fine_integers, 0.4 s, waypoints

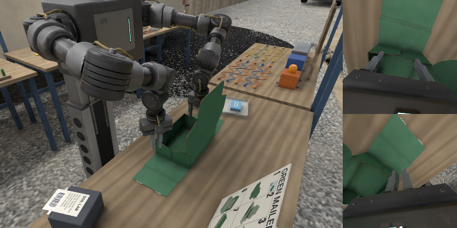R 412 -153 917, 0 -1 -100, -60 -80 0, 13. L 454 156 887, 1 0 -100, 100 -3 1, 81. Base. Camera 784 -698 1483, -41 73 -54, 86 50 2
41234,-15306,91736,29764,-9838,91,1347,45351,15638,88704,22535,21810,78,8141,0,0,0

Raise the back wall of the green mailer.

43658,-24385,88714,27510,-14269,366,34,45298,15839,86815,22545,21859,6,8380,-1,0,-2
